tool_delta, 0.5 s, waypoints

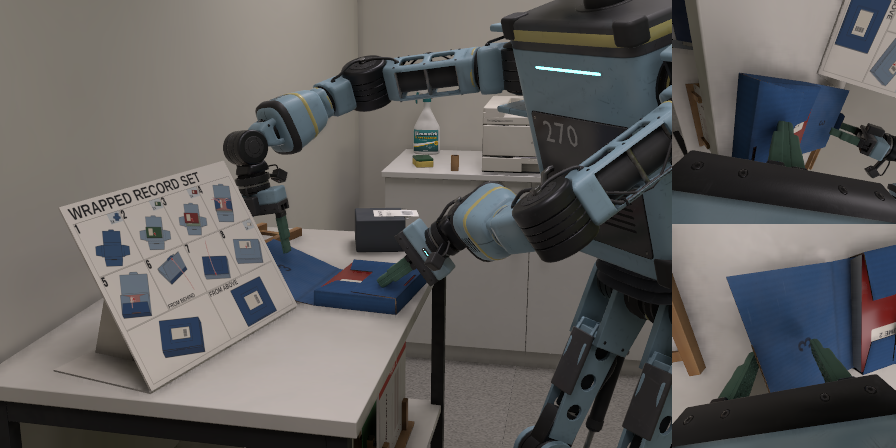R -144 499 1792, 19 98 -6, 91 -20 -36, 71. L 84 519 1638, -73 62 27, -58 -78 23, 0. Base. Camera 564, 0 24 97, 100 1 0

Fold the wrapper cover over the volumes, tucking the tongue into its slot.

R500559439466500500499 L500495505502500500500 B500500500
